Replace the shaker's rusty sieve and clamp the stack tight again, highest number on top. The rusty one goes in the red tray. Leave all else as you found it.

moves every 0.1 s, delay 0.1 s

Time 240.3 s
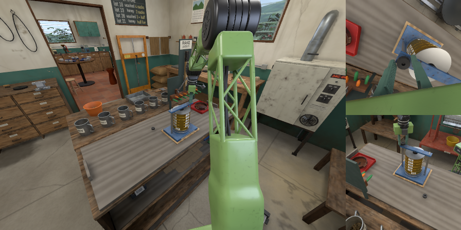C533 R531611460500600500503500400037e535495357 E490533

R500500500500462500500
R500500500500461500500
R500500500500461500500
R500500500500461500500
R500500500500467500500
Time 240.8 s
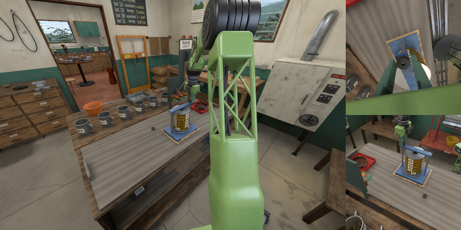C533 R531611460500600500570500429037e535495357 E490533

R500500500500483500500
hold
hold
R500500500500500500463
hold
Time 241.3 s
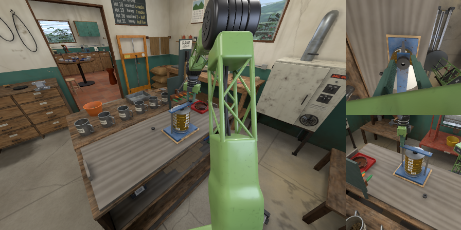C533 R531611460500600500584500446037e535495357 E490533

hold
hold
hold
hold
R500500499500501500500
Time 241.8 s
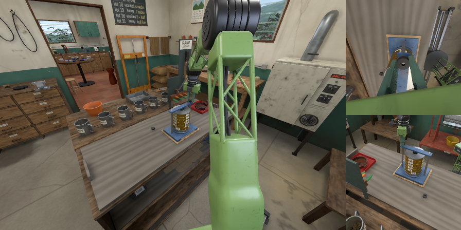C533 R531611460500600500584500446027e535495357 E490533

R500500499500513500500
R500500499500529500500
R500500499500538500500
R500500499500540500500
R500500499500540500500
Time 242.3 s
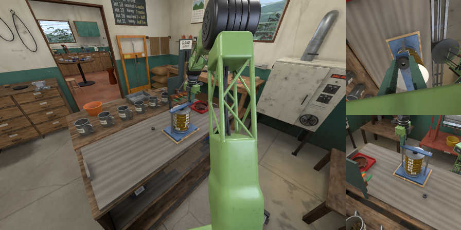C533 R531611460500600500553500415027e535495357 E490533

R500500500500540500500
R500500500500539500500
R500500500500539500500
R500500500500539500500
R500500500500539500500
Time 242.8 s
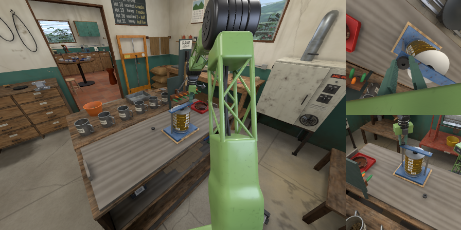C533 R531611460500600500488500401027e535495357 E490533

R500500500500539500500
R500500500500539500500
R500500500500539500500
R500500500500539500500
R500500500500539500500
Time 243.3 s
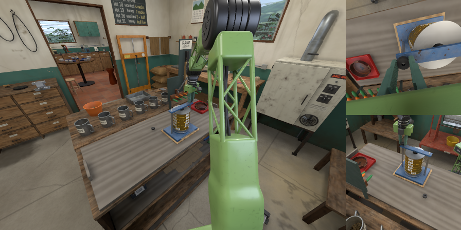C533 R531611460500600500423500436027e535495357 E490533

R500500500500539500500
R500500500500539500500
R500500500500539500500
R500500500500539500500
R500500500500539500500
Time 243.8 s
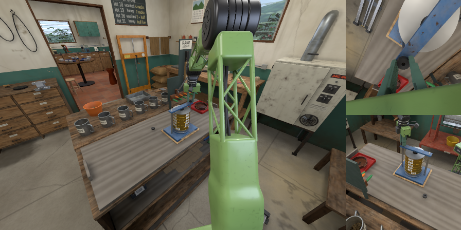C533 R531611460500600500401500514027e535495357 E490533

R501500500500539500500
R501500500500539500500
R501500500500539500500
R500500500500539500500
R501500500500539500500
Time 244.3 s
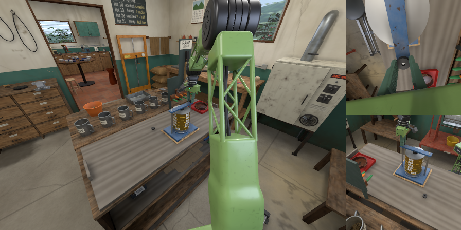C533 R531611460500600500431500573027e535495357 E490533

R501500500500539500500
R501500500500539500500
R501500500500539500500
R501500500500539500500
R501500500500539500500
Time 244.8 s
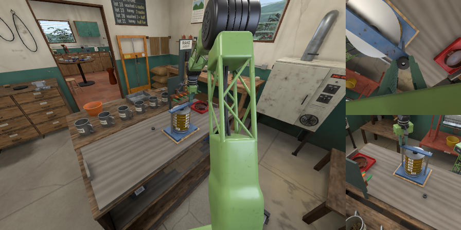C533 R531611460500600500508500600027e535495357 E490533

R501500500500539500500
R501500500500539500500
R501500499500539500500
R501500499500539500500
R501500499500539500500
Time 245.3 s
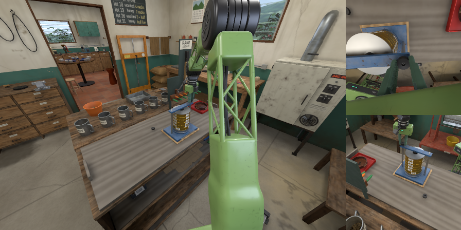C533 R531611460500600500569500573027e535495357 E490533

R501500499500539500500
R501500499500532500500
R501500499500516500500
hold
hold
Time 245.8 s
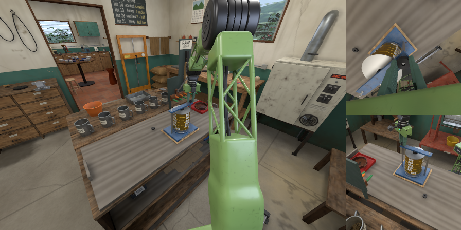C533 R531611460500600500598500522027e535496357 E490533

R501500499500500500510
hold
hold
hold
R499500500500498500500
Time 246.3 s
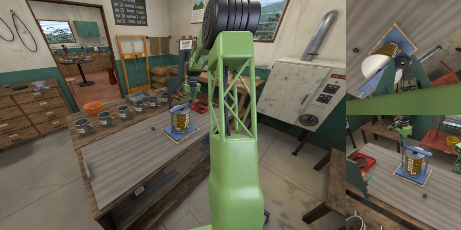C533 R531611460500600500598500521037e535495357 E490533

R499500500500484500500
R500500500500469500500
R500500500500462500500
R500500500500461500500
R500500500500461500500
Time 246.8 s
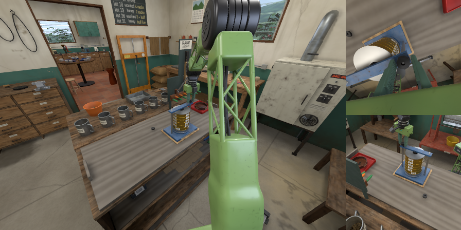C533 R531611460500600500582500558037e535495357 E490533

R500500500500461500500
R500500500500461500500
R500500500500461500500
R500500500500461500500
R500500500500461500500
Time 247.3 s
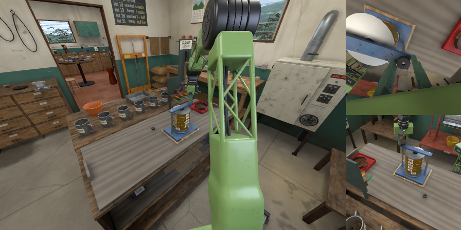C533 R531611460500600500520500598037e535495357 E490533

R500500500500462500500
R500500500500462500500
R500500500500461500500
R500500500500461500500
R500499500500461500500
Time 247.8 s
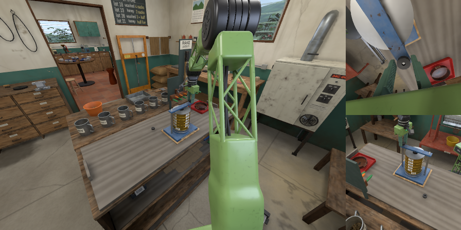C533 R531611460500600500448500585037e535495357 E490533

R500500500500461500500
R500500500500461500500
R500500500500461500500
R500500500500461500500
R500500500500461500500
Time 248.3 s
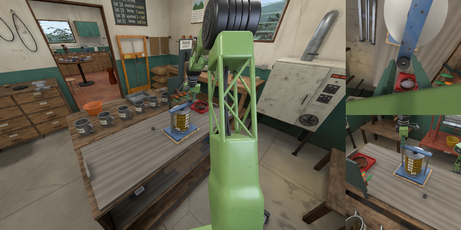C533 R531611460500600500403500526037e535495357 E490533

R500500500500461500500
R500500500500461500500
R500500500500461500500
R500500500500461500500
R500500500500461499500
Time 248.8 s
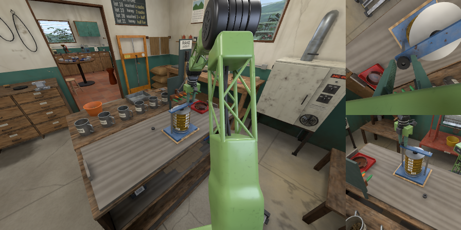C533 R531611460500600500416500446037e535495357 E490533

R500500500500461499500
R500500500500461500500
R500500500500462500500
R500500500500462500500
R500500500500461500500
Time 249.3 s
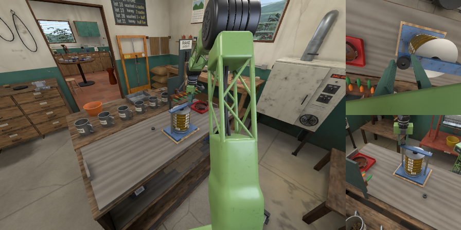C533 R531611460500600500475500403037e535495357 E490533

R500500500500461500500
R500500500500461500500
R500500500500461500500
R500500500500461500500
R500500500500461500500
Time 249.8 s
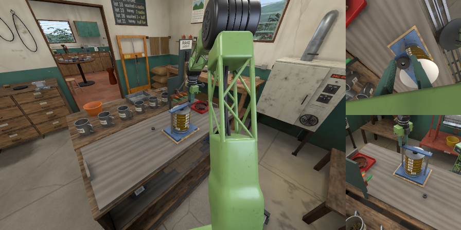C533 R531611460500600500548500412037e535495357 E490533

R500500500500461500500
R500500500500470500500
R500500500500486500500
hold
hold
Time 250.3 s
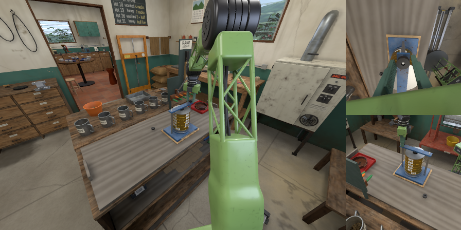C533 R531611460500600500585500447037e535495357 E490533

R500500500500500500463
hold
hold
hold
hold
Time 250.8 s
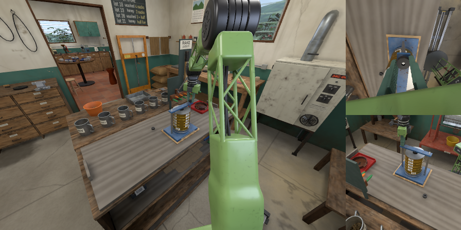C533 R531611460500600500585500447027e535495357 E490533

hold
R500500500500503500500
R500500500500517500500
R500500500500532500500
R500500500500538500500
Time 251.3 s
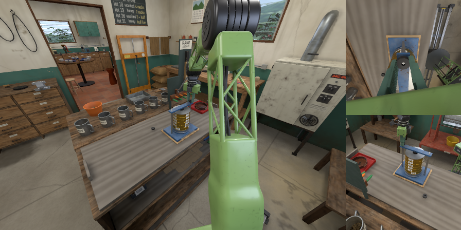C533 R531611460500600500574500432027e535495357 E490533

R500500500500539500500
R500500500500539500500
R500500500500539500500
R500500500500539500500
R500500500500539500500
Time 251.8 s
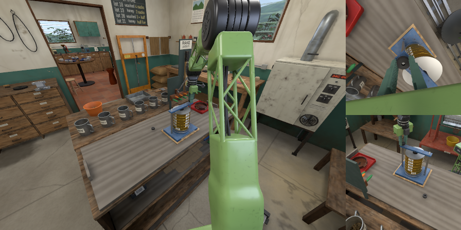C533 R531611460500600500507500400027e535495357 E490533

R500500500500539500500
R500500500500539500500
R500500500500539500500
R500500500500539500500
R500500500500539500500
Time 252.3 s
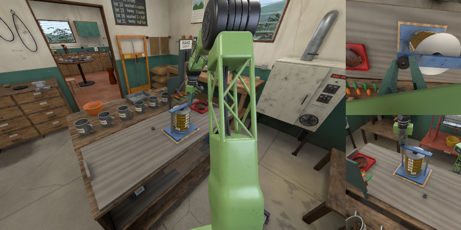C533 R531611460500600500443500418027e535495357 E490533

R500500500500539500500
R500500500500539500500
R500500500500539500500
R500500500500539500500
R500500500500539500500
